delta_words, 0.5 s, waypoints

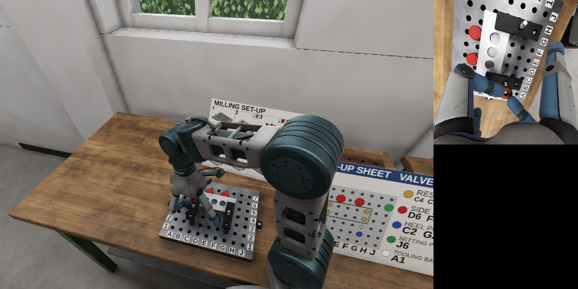R -77 580 344, 6 100 -5, -69 0 -72, 13, tips 0 -16 127, 109 0 150, 0 16 127, -97 0 156. Base. Head 14 43. Camera 1552, 0 68 73, 100 0 0

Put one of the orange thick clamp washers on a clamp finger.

R down 7 tipaway 0 close 13t500503498i500500500m500495496r500500500 B500500500 E499500
